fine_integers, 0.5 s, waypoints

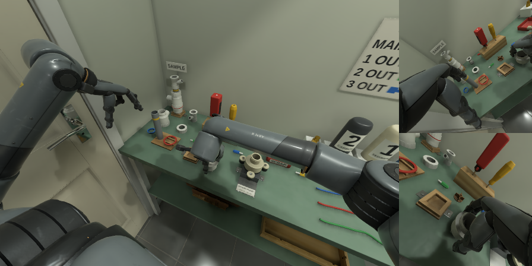R 489 194 37, 0 0 -100, 100 8 0, 74, tips 17 1 123, 28 92 125, 6 92 124, -13 40 67. L 373 467 250, 0 0 -100, -100 0 0, 96, tips 17 13 122, 29 -106 123, 6 -107 125, -13 -40 67. Base. Camera 124 41 544, 65 36 -66, 49 -87 0
48897,19351,3711,-21266,-23085,32,7407,1695,142,12334,2766,9160,12484,560,9238,12440,-1310,4018,6684,37294,46746,24979,22203,-22213,10,9600,1685,1297,12184,2906,-10604,12347,560,-10696,12458,-1308,-3997,6662,0,0,0

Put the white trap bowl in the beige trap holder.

48893,19357,3714,-21270,-23077,22,6128,1700,978,12335,2750,8588,12483,560,8527,12441,-1312,4039,6742,37293,46717,25003,22205,-22218,10,9600,1688,1271,12194,2906,-10604,12347,560,-10696,12458,-1304,-3997,6651,4,0,0
